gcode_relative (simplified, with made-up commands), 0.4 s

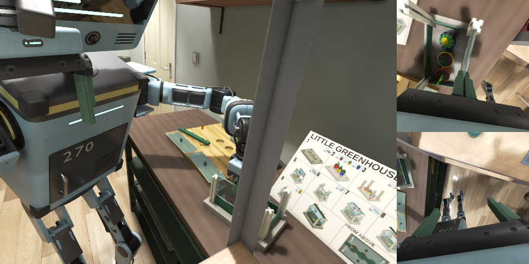R 367 -228 466, 0 0 -100, 0 -100 0, 110. L 536 181 150, 1 0 -100, -25 -97 0, 2. Base. Camera 657 -350 600, -43 79 -44, 86 50 7

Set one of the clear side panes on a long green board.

T2 G91 G1 X-0.2 Y0.0 Z-4.3 A0.0 B0.0 C0.0 S0.0
